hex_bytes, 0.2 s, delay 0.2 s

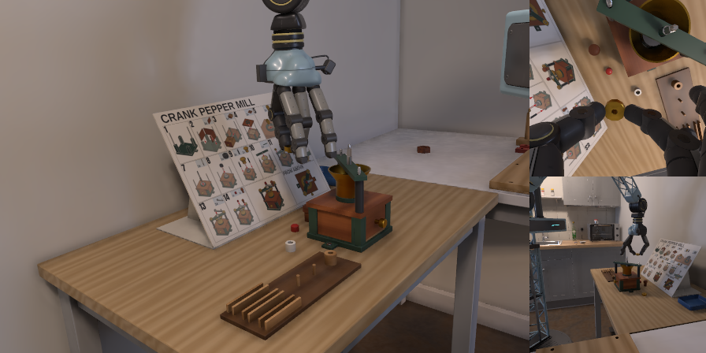R 42 190 895, -1 100 0, 42 1 -91, 22, tips 0 -27 176, 30 94 176, 0 17 178, -30 95 177. Base. Camera 1212, -2 28 96, 100 6 0

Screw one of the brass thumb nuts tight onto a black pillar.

9FD81C7EF8068156CFF40800800800800800800800800800800800800800800800
